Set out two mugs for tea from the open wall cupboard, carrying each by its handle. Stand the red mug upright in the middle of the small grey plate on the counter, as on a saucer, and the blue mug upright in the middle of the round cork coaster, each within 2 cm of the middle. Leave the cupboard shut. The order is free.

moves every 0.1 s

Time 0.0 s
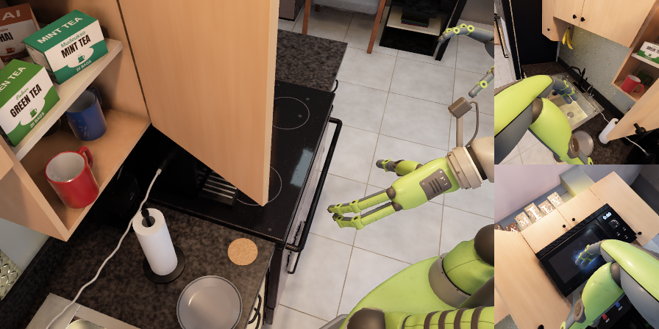C552 R615643432406507466467457584118t515472641i523610644m506610644e751701399 L549646354450573547568499574118t515528641i523390644m506390644e630686305

R498500500 L498500500m500501500
L496501500500502501500t500495502i500506500m500506500
L492503500499504502500t500489502i500512500m500512500
L485505499498509504500t500489502i500512500m500512500
L477508499497514506500t500492503i500512500m500512500
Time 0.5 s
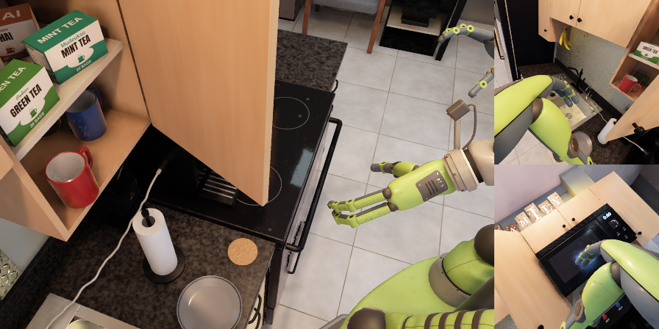C552 R615643432406507466467457584118t515472641i523610644m506610644e751701399 L548647354450572548569501572105t515519643i523399644m506399644e629687303

L471511499496519508500t500490500i500512500m500512500
R498499499 L467513500496522510500t500492499i500512500m500512500
L466513501496523511500i500512500m500512500
L466513501496523511500t500495500i500512500m500512500
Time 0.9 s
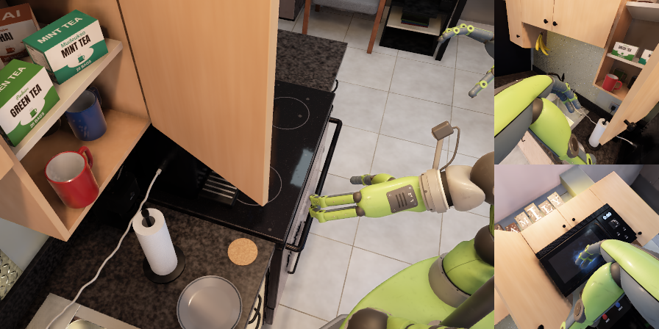C552 R615643432406507466467457584118t515472641i523610644m506610644e751701399 L538651354455570556584512553079t515510646i523416644m506416644e625689289

L466513502497522511500t500492499i500512500m500512500
L467513503497522511500t500491500i500512500m500512500
L467512504498522511500t500493501i500505500m500505500
L467512504498522512500t500490501i500505500m500505500
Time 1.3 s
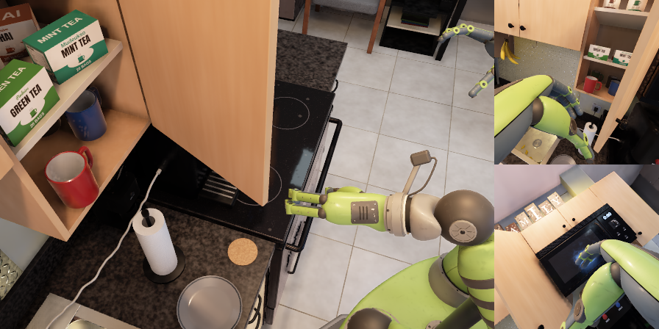C552 R615643432406507466467457584118t515472641i523610644m506610644e751701399 L528655355462567564592525529056t515501645i523431644m506430644e616693274

L467512505499522512500t500489501
L467512506499522513500t500489501
L467512508499521513500t500498501i500503500m500502500
L468511509500521514500t500491502i499507498m500504499
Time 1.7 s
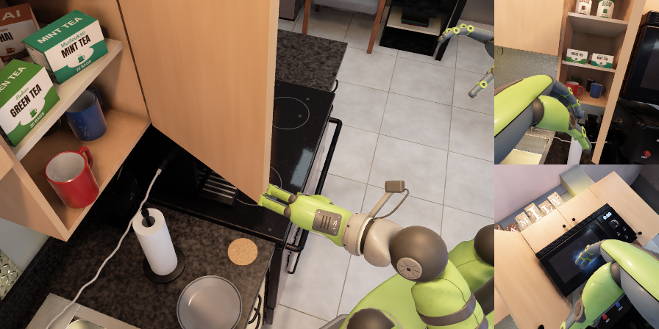C552 R615643432406507466467457584118t515472641i523610644m506610644e751701399 L518659357470564571592539504041t515489646i523434644m506434644e603698262

L468511511500520514500t500496500i500499500m501500500
L470511512501520514500t500498499i500497500m500499500e443518472
L470511514501520515500i500498500m500499500e440519476
L471510516501520516500t500499500i500499500m500499500e438521479
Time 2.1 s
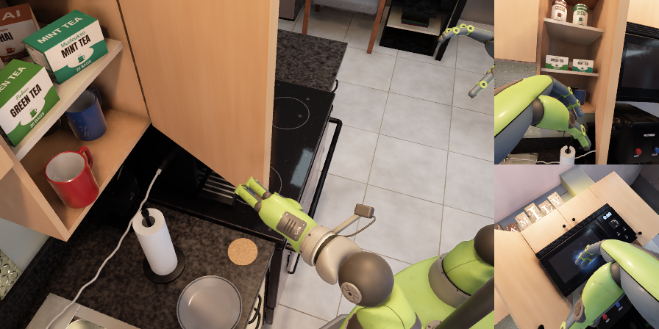C552 R615643432406507466467457584118t515472641i523610644m506610644e751701399 L509662360477560577585551486037t515486646i523434643m506434644e585703252

L472510518501519517500e438521484
L473509520502517518500e437521488
L475508522502516519500e436522492
L476507523502515520500
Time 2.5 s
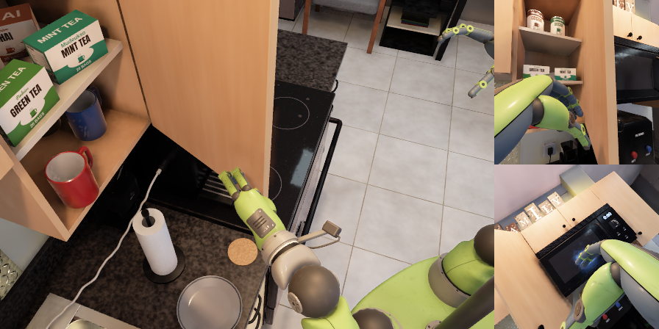C552 R615643432406507466467457584118t515472641i523610644m506610644e751701399 L499665367483554582566569468037t515485647i523434643m506433644e564710247

L479507528502515520500
L481506534502513521500
L487505543502511518500
L494503552501508514500
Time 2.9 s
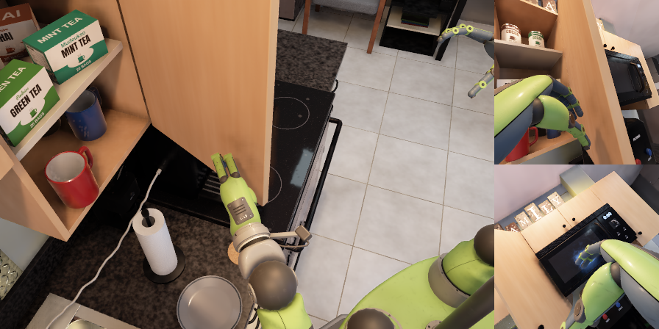C552 R614643432406507467467457584118t515472641i523610644m506610644e751701399 L493667378484549586542582461037t515485647i523434643m506433644e543716249

L502502557501505509500
L508501559
L508500559500500503500
L501500559500498502500i501499501
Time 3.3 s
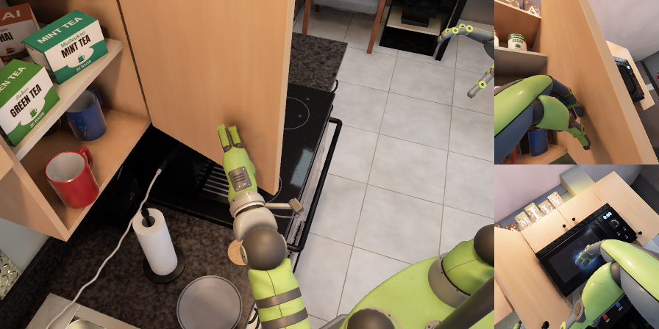C552 R614643432406507467467457584118t515472641i523610644m506610644e751701399 L494667396484547587534585460036t515485647i523434643m506433644e539706258

L483501552499494503500
L462503542498490505500
L445503532497487507500
L437503527496486508500
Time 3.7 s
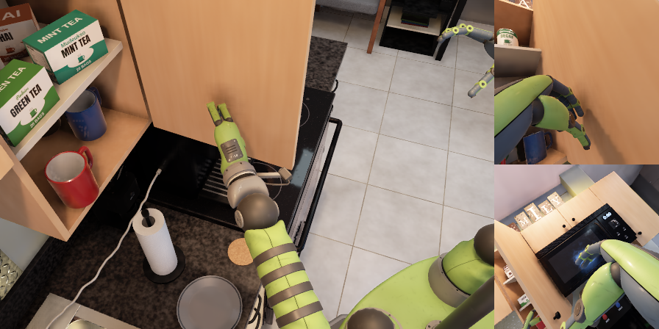C552 R615643432406507467467457584118t515472641i523610644m506610644e751701399 L484668412474548584533586461037t515485647i524433644m506433644e543691272

L435503526496485509500
L435503526496485509500
L435503526496485509500
L434503526497485509500
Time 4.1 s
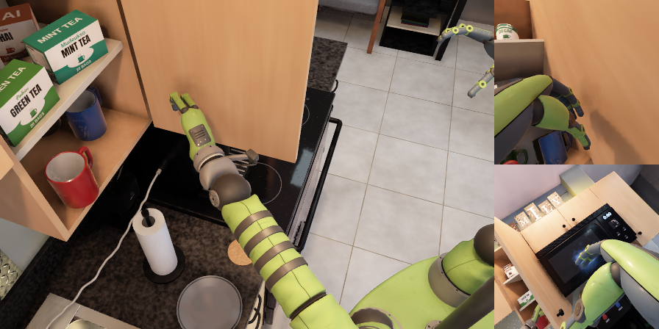C552 R615643432406507467467457584118t515472641i523610644m506610644e751701399 L464669419459549577531587461037t515485647i524433644m506433644e546680291

L433504526497485509500
L432505526497485509500
L434505527497486508500
L438505528497489506500
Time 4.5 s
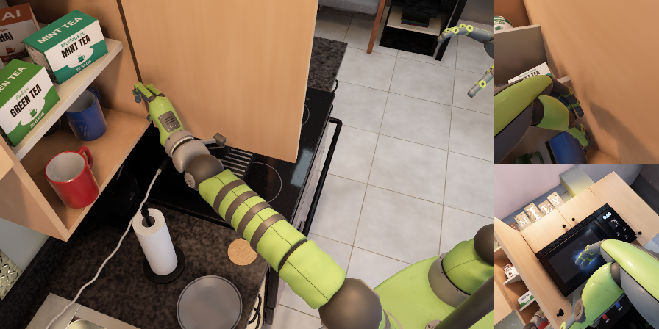C552 R615643432406507467467457584118t515472641i523610644m506610644e751701399 L438670428440547565529588463037t515485647i524433644m506433644e543675313

L443505529498492504500
L448505531
L456504528500498502500
L465503523
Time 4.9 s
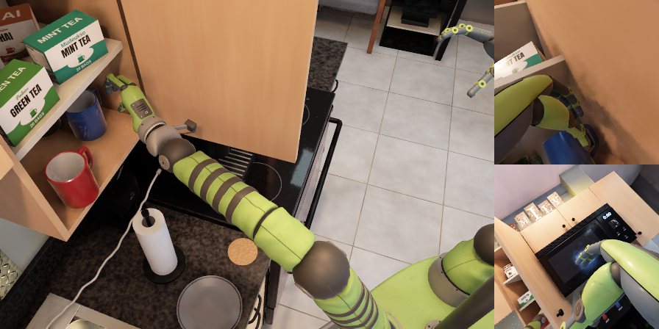C552 R614643432406507467467457584118t515472641i523610644m506610644e751701399 L421672437435546560529588463037t515485647i524433644m506433644e533678331

L478501514
L489499506
hold
hold
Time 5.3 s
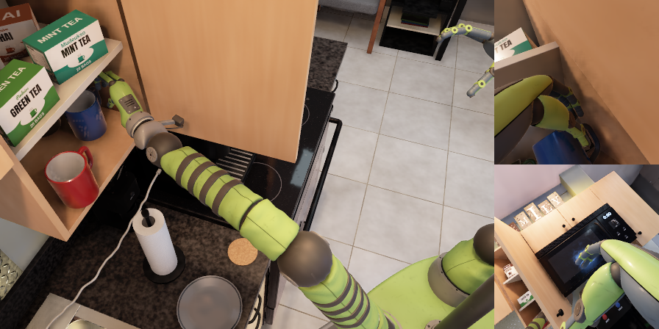C552 R614643432406507466467457584118t515472641i523610644m506610644e751701399 L413673442434546560528589463037t515485647i524433644m506433644e528681336

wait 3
L501499499
L502498498
hold
hold
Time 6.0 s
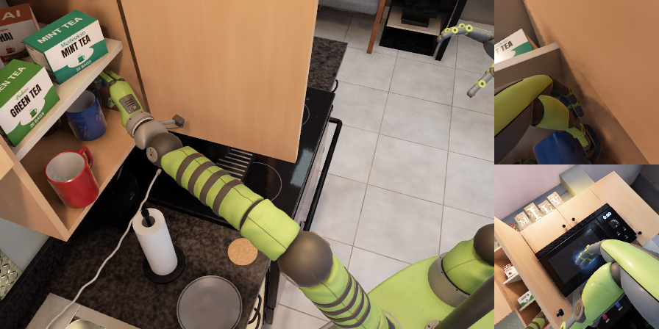C552 R614643432406507466467457584118t515472641i523610644m506610644e751701399 L414673441434545560528589463037t515485647i524433644m506433644e528681336

hold
L500499499i500501500
L495499502500499500500t500495500i500506500m500505500
L489500506
L484501510500498500500t500495500i500505500m500505500
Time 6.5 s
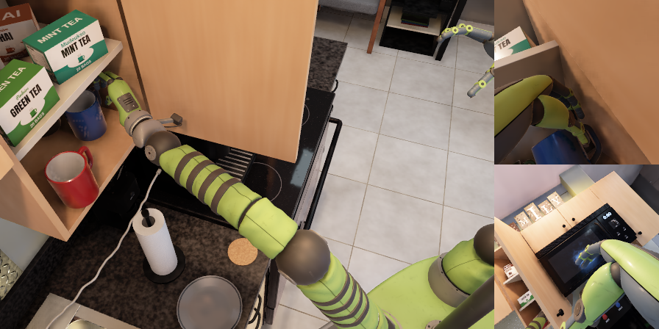C552 R614643432406507466467457584118t515472641i523610644m506610644e751701399 L412673442434546559528589463029t515481647i524438644m506437644e527681338

L481502511i499503499m500501500
L482502511t500491500i499506498m500503499
L484502509t500498500i500501500m500501500
L486502507t499501500i500498501
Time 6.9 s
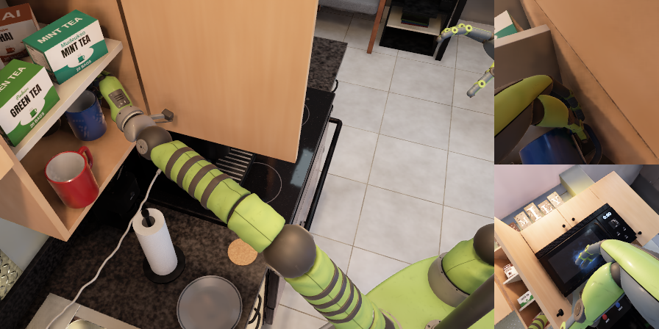C552 R614643432406507466467457584118t515472641i523610644m506610644e751701399 L406673446433546558529589463018t515475647i523443643m506440643e521686343

L488502505
hold
hold
L500499499
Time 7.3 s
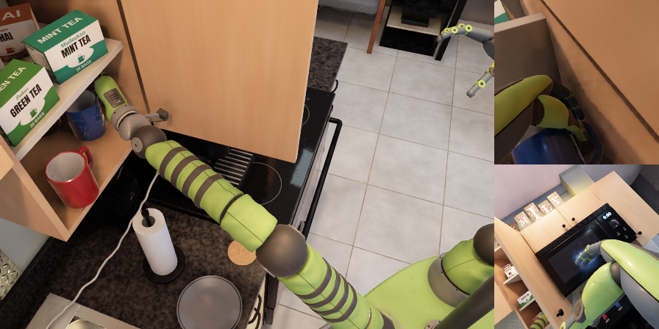C552 R614643432406507466467457584118t515472641i523610644m506610644e751701399 L403674448433546558529589463023t515478647i523440644m506440643e518689344

Lt500498500i500503500m500502500
Lt500496500i500505500m500505500
Lt500496500i500505500
Lt500496500i500506500m500505500
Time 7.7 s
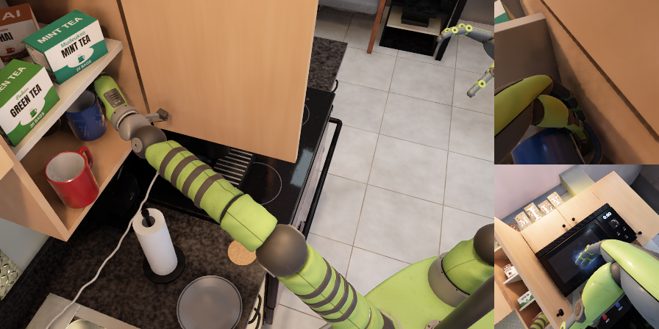C552 R614643432406507466467457584118t515472641i523610644m506610644e751701399 L403674448433546558529589464015t515474647i523445644m506445644e518689345

Lt500496499i500500499m500505500
Lt500501500m500505500
Lm500505500
Lt500495500i499505499m500501499
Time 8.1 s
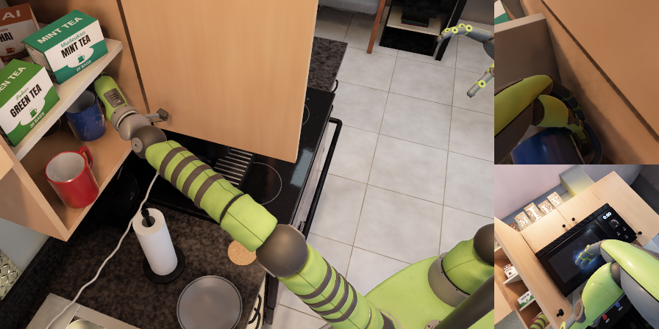C552 R614643432406507466467457584118t515472641i523610644m506610644e751701399 L403674448433546558528589464013t515475647i523444643m506449644e518689345

Lt501485499i499510497m499503497
L501499499i499508498
Lt501485500i499509497m500504498
Lt501483500i498511496m500506498
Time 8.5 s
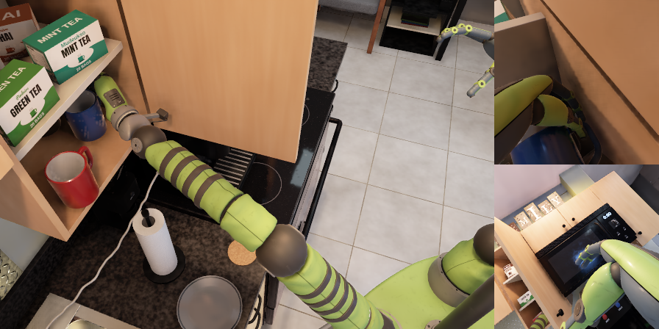C552 R614643432406507466467457584118t515472641i523610644m506610644e751701399 L403675448433546558529589464008t515471647i523446644m506449643e518689345

Lt501482499i498512495
Lt501482498m500507497
Lt501481498i497512495
Li497512495
Lt501480498
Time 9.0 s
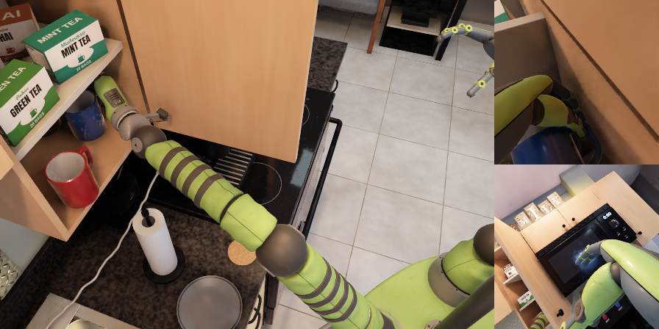C552 R614643432406507466467457584118t515472641i523610644m506610644e751701399 L403675448433546558529589464008t515470647i523447644m506449644e518689345

Lt501479498i498513494
Li498514494
Lt502478498
Lt502476497i497514493m499507496
Lt502474497i496516493m499508496
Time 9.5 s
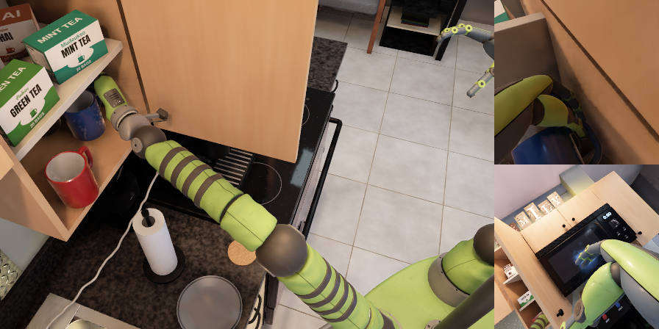C552 R614643432406507466467457584118t515472641i523610644m506610644e751701399 L403675448433546558529589464007t515470647i524447643m506449644e518689345

hold
L502498498
hold
hold
L502497497
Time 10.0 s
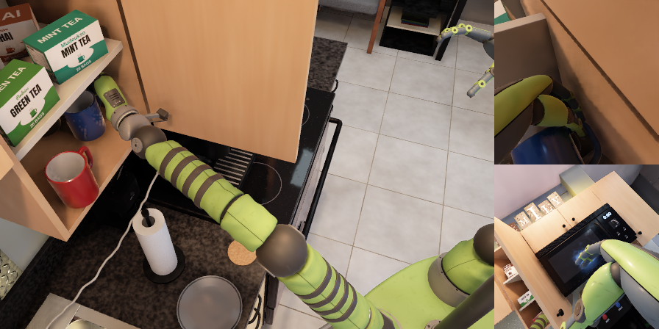C552 R614643432406507466467457584118t515472641i523610644m506610644e751701399 L403674448433546558528589464006t514469647i523447644m506449644e518689344

L503495497499500501500
L503492496498501503500
L504489494498502505500
L504488493497503506500e487507483
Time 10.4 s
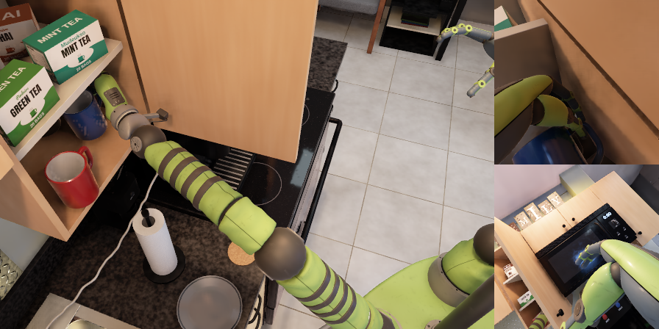C552 R614643432406507466467457584118t515472641i523610644m506610644e751701399 L403672447432544559525589462006t515469647i523447644m506449644e517689343

L504487492497503506500e485509481
L504488492e485510482
L503490493498502503500e489508486
L503494496499501502500
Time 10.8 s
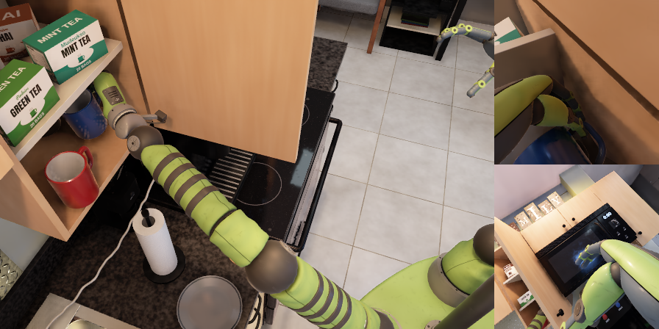C552 R614643432406507466467457584118t515472641i523610644m506610644e751701399 L404669445432543559520589459006t516469647i522447644m506450644e513692337

Lt499474496i497517492m500506497
hold
hold
L503499498
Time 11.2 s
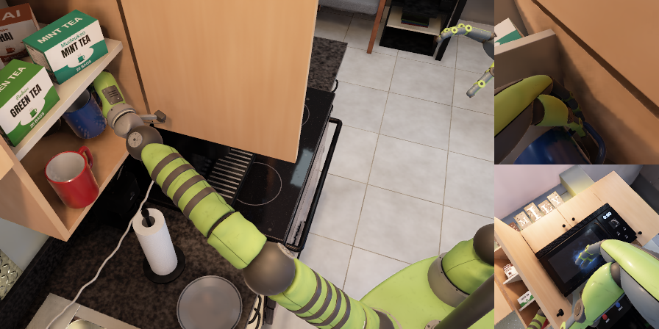C552 R614643432406507466467457584118t515472641i523610644m506610644e751701399 L404669445432543559519589459007t515470647i522446644m506450644e511692337

hold
hold
hold
hold
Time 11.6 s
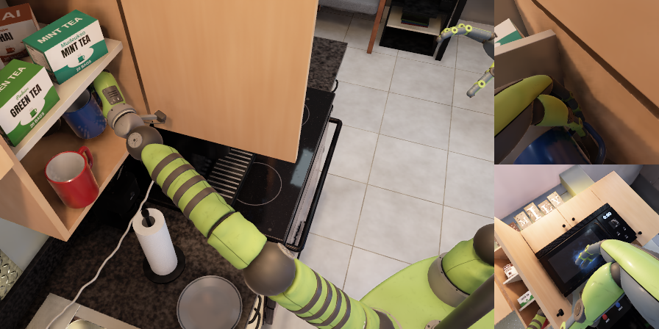C552 R614643432406507466467457584118t515472641i523610644m506610644e751701399 L404669445432543559519589458007t515470647i522446644m506450644e511692337

hold
L508499496499501502500e510492498
L515499492497501503500e517485493
L525498485496502504500t498474497
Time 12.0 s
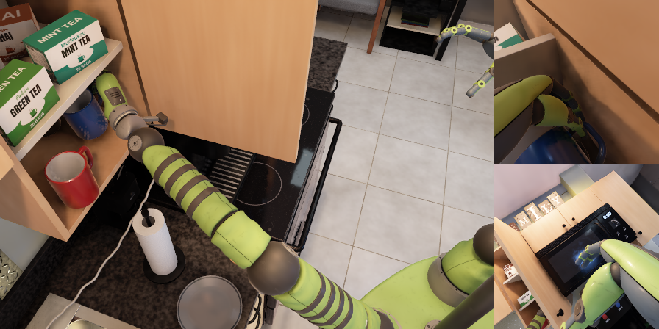C552 R614643432406507466467457584118t515472641i523610644m506610644e751701399 L405669444432542560518589458007t515470647i522446644m506450644e514691336

L534498480494503505500
L539498476494504506500
L543498475494505506500
L547497472495507504500
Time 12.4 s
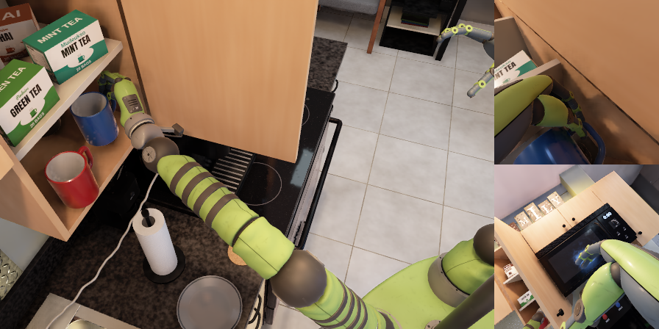C552 R614643432406507466467457584118t515472641i523610644m506610644e751701399 L418668437431541560510587451006t514469647i522447643m506450644e524682327

L552495468496508502500
L557497465498510501500
L559501464499512501500
L559511466499513500500
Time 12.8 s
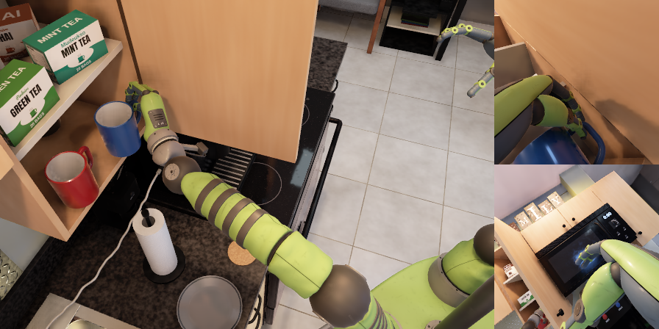C552 R614643432406507466467457584118t515472641i523610644m506610644e751701399 L437667426438541567502586449006t514469647i522447644m506450644e540675317

L558521469499514500500
L554533473499515499500
L549541477499515499500
L544548482499516499500
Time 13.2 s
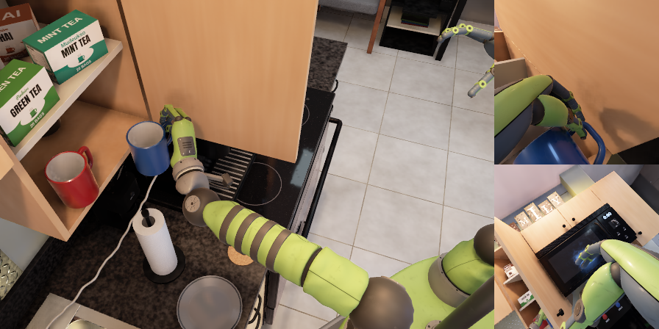C552 R615643432406507466467457584118t515472641i523610644m506610644e751701399 L453676419448541575495586449006t514469647i522447644m506450644e555672310

L540553485499515500500
L536557488499515500500
L534559490499515500500
L531560492499515500500
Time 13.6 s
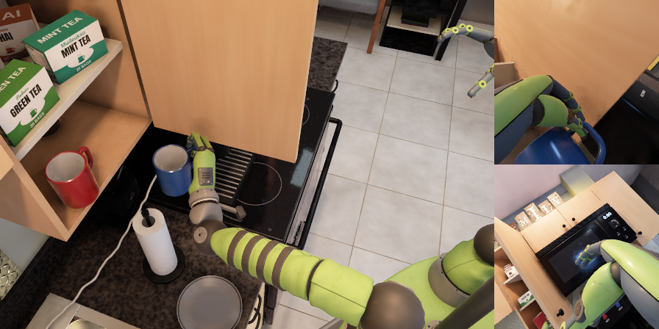C552 R615643432406507466467457584118t515472641i523610644m506610644e751701399 L467694415461541582487586451006t514469647i522447644m506450644e559671307

L529562493499515500500
L526564495499515500500
L525564496499514500500
L524565497499514500500
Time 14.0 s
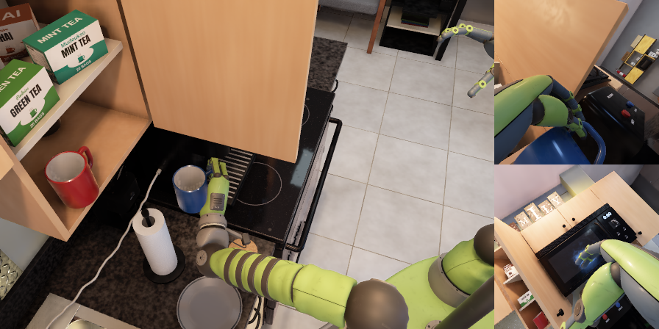C552 R614643432406507466467457584118t515472641i523610644m506610644e751701399 L478718414477542588478586454006t514469647i522447644m506450644e553672309

L524564497499514500500
L524564498499514500500
L524564498499514500500t498475496i498517492m500506497
L524564499499514500500
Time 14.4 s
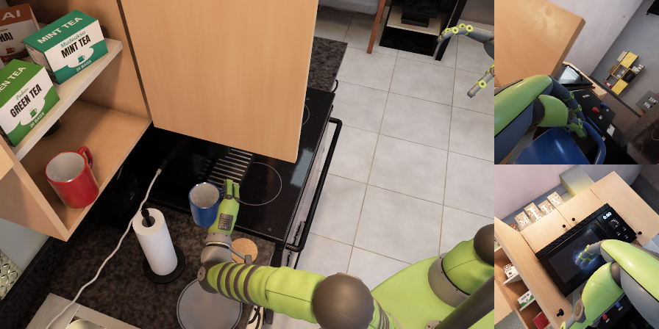C552 R614643432406507466467457584118t515472641i523610644m506610644e751701399 L487740413491542590471586457007t514470647i522447643m506449644e541675313

L524564499499514500500
L524564499499514500500
L524564499500514500500
L524564499500513500500e448532517
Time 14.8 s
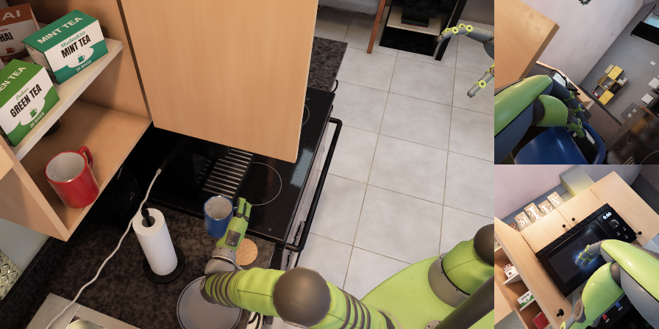C552 R614643432406507467467457584118t515472641i523610644m506610644e751701399 L495761413506542591465586462007t513470647i523447643m506449645e525683319

L523563499500513501500
L522558499499512501500
L520552499499512501500
L519547499499511501500
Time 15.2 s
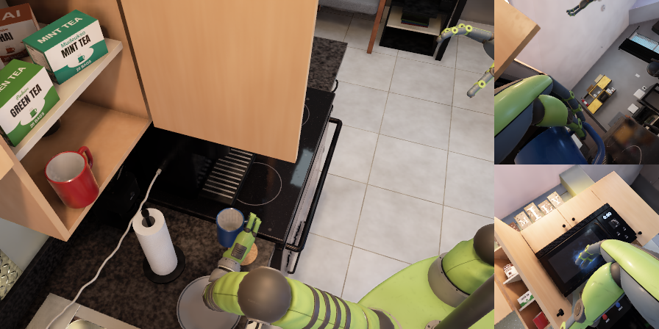C552 R614643432406507466467457584118t515472641i523610644m506610644e751701399 L503781413518542589460586468007t513470647i523447643m506449645e509694324

L518545499499510501500
L517544499500509501500
L516542500500509500500
L513534500500507500500
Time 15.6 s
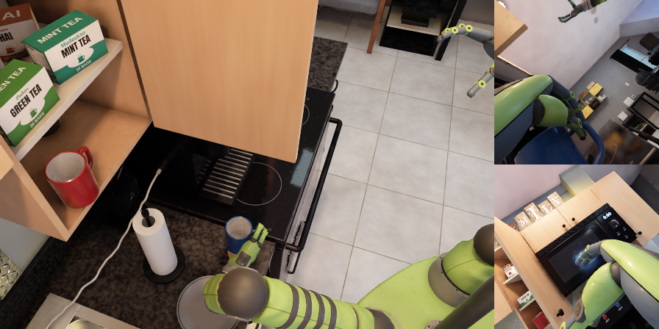C552 R614643432406507467467457584118t515472641i523610644m506610644e751701399 L509796413528542587457586472007t513470647i523447643m506449645e498706329

L510525500499506501500
L506513499
L504505499
hold
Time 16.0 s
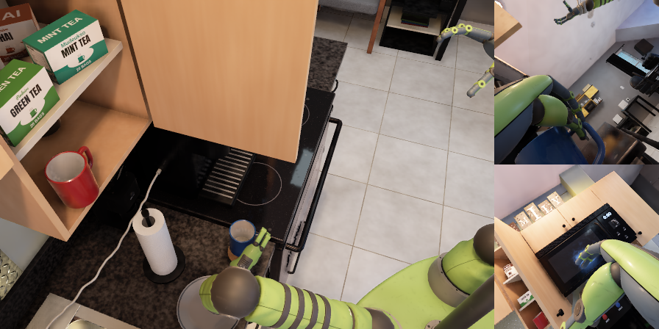C552 R614643432406507466467457584118t515472641i523610644m506610644e751701399 L511801413531543585456586473007t513470647i523447643m506449645e494711332

Lt500474497m500507496
hold
hold
hold
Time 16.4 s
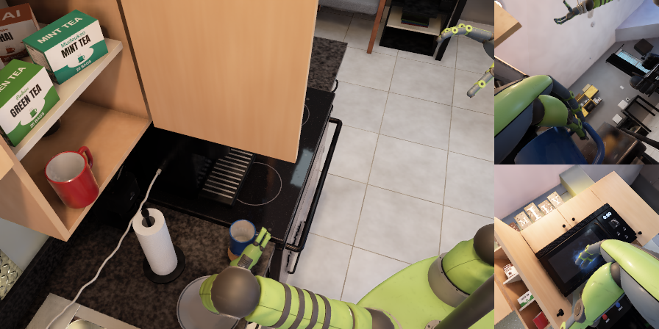C552 R614643432406507466467457584118t515472641i523610644m506610644e751701399 L511801413531543585456585473006t513469647i523447643m506449645e494711332

L501499499501500501500
L500499500
hold
hold
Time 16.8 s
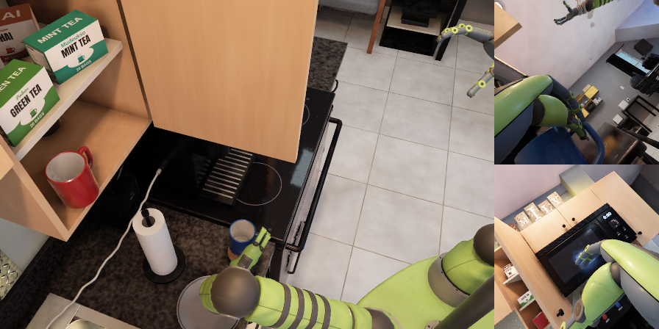C552 R614643432406507466467457584118t515472641i523610644m506610644e751701399 L511801413531542585455586474006t513469647i523447643m506449645e494711332

hold
hold
L501501498500499499500t501475496
L501504496500498497500
L502507495501498496500
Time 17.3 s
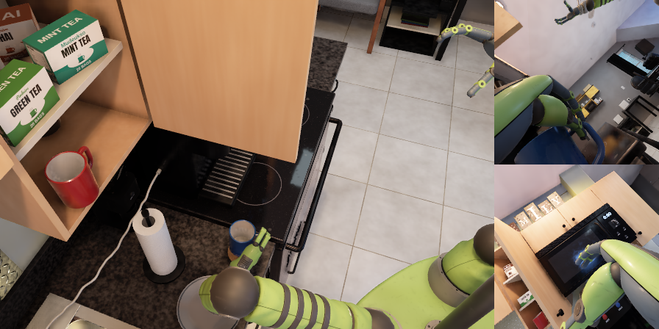C552 R614643432406507466467457584118t515472641i523610644m506610644e751701399 L511802413531542586457586473007t514470647i523447643m506449645e494712332

L502509494501498496500
L502508496501499497500
L502506497
L501504498
